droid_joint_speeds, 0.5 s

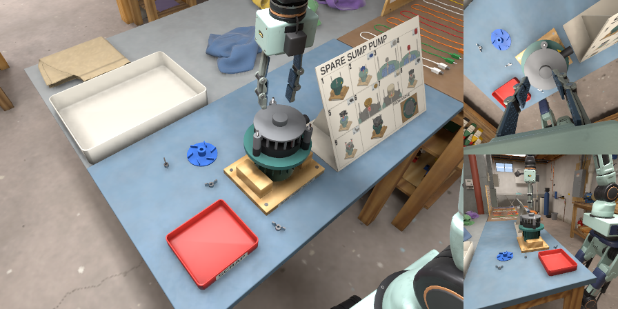R joints -3 17 -12 100 4 62 0, 496 -52 279, 2 1 -100, -18 -98 -1, 54. Torso joints 396. Base. Camera 65 292 724, 57 -30 -76, -50 -87 -3

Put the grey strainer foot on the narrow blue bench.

[0.03, 0.10, -0.01, 0.17, 0.03, -0.27, 0.01, 0.61, 0.000, 0.000, 0.000, 0.000]
